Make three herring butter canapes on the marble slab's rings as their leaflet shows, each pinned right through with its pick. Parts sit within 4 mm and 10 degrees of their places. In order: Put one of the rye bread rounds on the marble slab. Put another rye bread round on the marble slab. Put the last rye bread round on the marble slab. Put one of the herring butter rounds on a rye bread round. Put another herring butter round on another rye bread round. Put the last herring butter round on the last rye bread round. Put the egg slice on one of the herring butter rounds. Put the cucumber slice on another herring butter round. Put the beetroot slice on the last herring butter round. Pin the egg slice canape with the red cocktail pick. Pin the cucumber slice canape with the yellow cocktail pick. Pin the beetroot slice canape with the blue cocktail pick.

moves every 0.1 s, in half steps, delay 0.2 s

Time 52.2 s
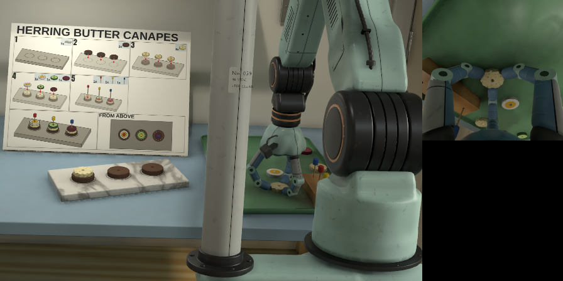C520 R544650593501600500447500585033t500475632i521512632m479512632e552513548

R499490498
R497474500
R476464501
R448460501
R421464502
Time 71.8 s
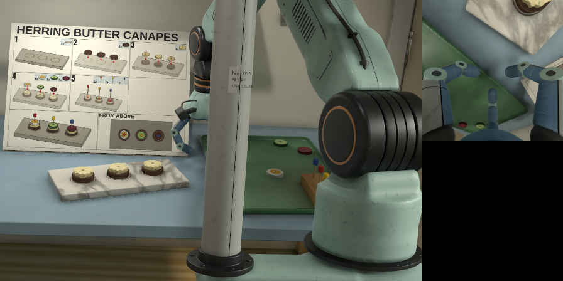C520 R506641616500600500457500591047t500468633i527516632m473515632e534525554

R604508485
R594508485
R580506487
R562504489
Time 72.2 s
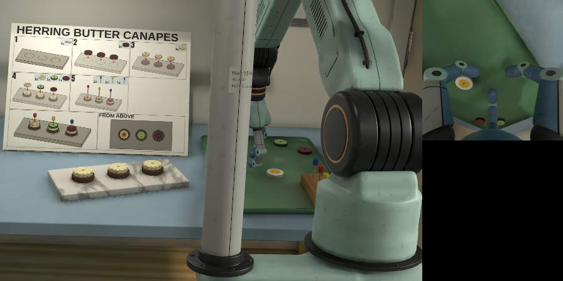C520 R529644615499600500457500590047t500468633i527516632m473515632e546521554

R538502494
hold
R503500500
hold
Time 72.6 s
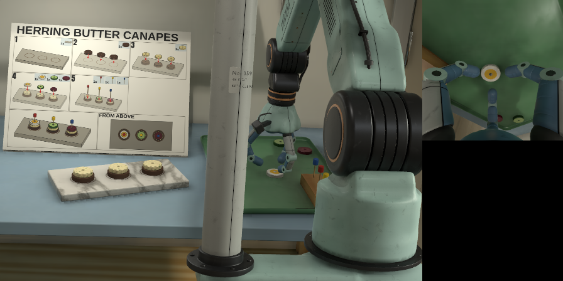C520 R543645613499600500457500590047t500468633i527516632m473515632e552519554

hold
R500502500
R500508500500498500500
R500510500
R500510500
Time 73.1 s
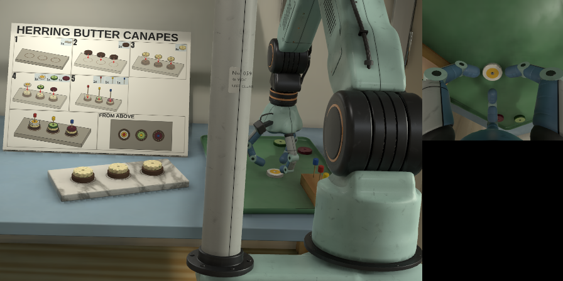C520 R544645613500600500457500590047t500468633i527516632m473515632e552519554

R500510500
R500510500
R500510500
R500510500
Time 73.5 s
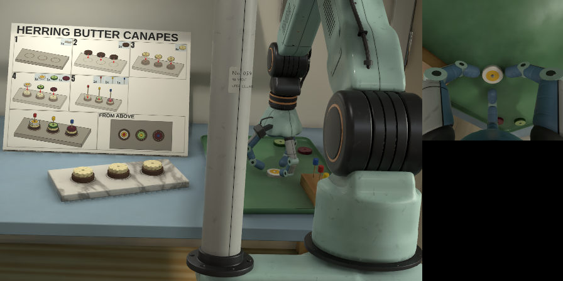C520 R544647613500600500456500590047t500468633i527516632m473515632e552520555

R500510500
R500508500
R500506500
R500500500
